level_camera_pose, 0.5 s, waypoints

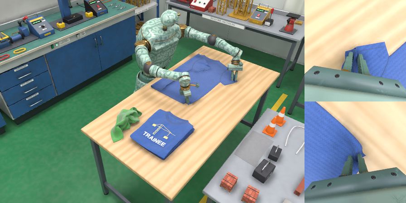R 245 1217 1440, 18 98 2, 16 -1 -99, 16. L 649 1216 1705, -2 91 -41, -100 0 5, 17. Base. Camera 2033, -1 65 76, 100 1 0
R561804610518598502516499401016 L662804676498591459400500505017 B500500500

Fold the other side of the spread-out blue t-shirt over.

R561805612517598502516500401007 L660805677498591459400500504000
